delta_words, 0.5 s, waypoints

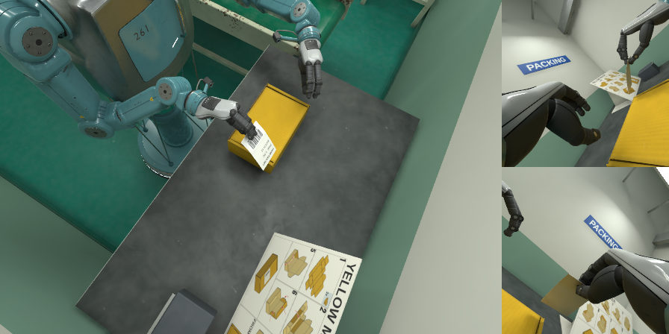R 21 588 293, 70 57 -43, 48 -82 -30, 0, tips 15 40 123, 21 51 125, 5 53 123. L 186 621 444, 8 71 -70, -8 71 70, 40, tips 15 -19 125, 21 -74 125, 4 -74 126. Base. Camera 1581, 4 94 33, 100 -4 0

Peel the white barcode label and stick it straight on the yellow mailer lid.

R right 42 down 17 away 79 tipaway 0 open 1t500506498i500494497m500498499 L left 2 near 2 close 1t500500500i500500500m500500500
